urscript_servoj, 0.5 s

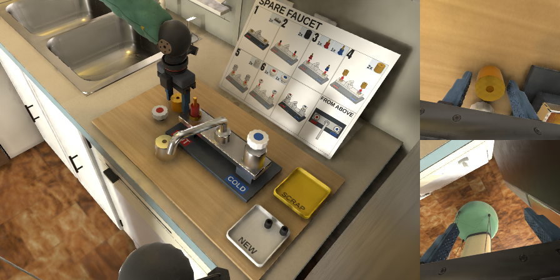R joints -7 27 -11 132 28 -115 29, 467 -275 981, 0 0 -100, 0 -100 0, 110. L joints 79 43 -112 96 -103 62 -109, 752 231 949, 0 0 -100, 22 -98 0, 60. Torso joints 943. Base. Camera 451 -398 1575, 37 54 -75, 85 -53 3
servoj([-0.1293, 0.4771, -0.1960, 2.3028, 0.4823, -2.0098, 0.5020]) # right
rq_move(0) # right
servoj([1.3818, 0.7452, -1.9483, 1.6810, -1.7994, 1.0869, -1.8976]) # left
rq_move(115) # left
set_torso([0.943])
set_base([0.000, 0.000, 0.0000])

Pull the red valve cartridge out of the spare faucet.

servoj([1.4008, 0.7573, -1.9403, 1.7027, -1.7891, 1.1074, -1.8950]) # left
set_base([0.000, 0.000, -0.0002])
